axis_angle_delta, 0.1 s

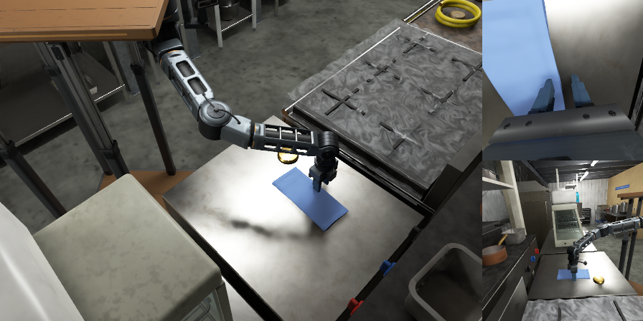R 874 -371 21, 5 3 -100, 73 68 6, 35. Camera 660 -1140 1110, -6 63 -78, 100 4 -4

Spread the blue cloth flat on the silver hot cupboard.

position: 0.0 0.0 -0.2; rotation: 0.87 -0.49 0.03 0.2; gripper: 3.0
